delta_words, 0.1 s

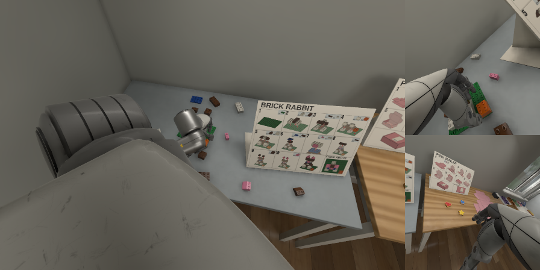R 657 412 -77, 0 100 0, 83 0 56, 104, tips 9 -10 133, 25 112 135, 7 113 135, -11 113 131. L 8 693 483, 0 100 0, -41 0 -91, 47, tips 13 -17 135, 25 -87 137, 6 -73 132, -11 -43 71. Base. Head 55 55. Camera 767, 0 82 57, 100 0 0

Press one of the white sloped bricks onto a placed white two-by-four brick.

R right 0 L right 0 open 21t496525499i493477498m500526455r500500500 B500500500
